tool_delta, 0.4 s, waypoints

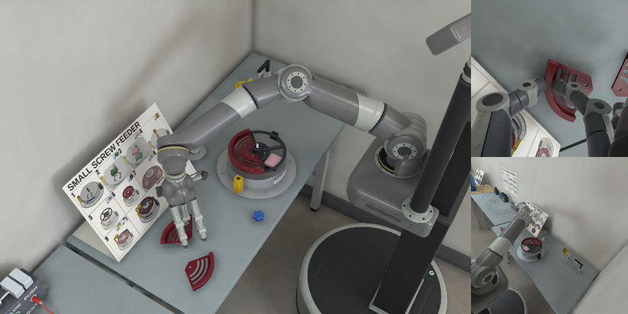R -172 1367 999, 2 99 -10, 43 -10 -90, 6, tips 0 -17 175, 30 113 166, 0 12 178, -30 113 166. Base. Camera 1415, 0 74 68, 100 0 0

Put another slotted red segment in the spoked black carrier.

R557497468503487560494t500511496i500487508m500482492r500487508 B500500500
